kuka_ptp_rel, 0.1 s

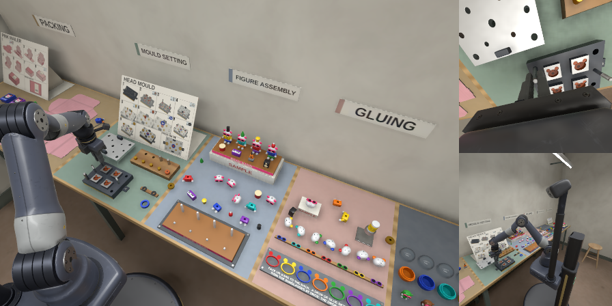R joints -37 49 74 0 56 39, 478 311 871, 0 0 -100, -3 -100 0, 11. Torso joints 491. Base. Camera 48 -525 1736, 61 29 -74, 43 -90 0

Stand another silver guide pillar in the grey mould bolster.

PTP_REL {A1 -0.01, A2 0.40, A3 0.07, A4 0.00, A5 -0.46, A6 0.01}
GRIP(0.0)
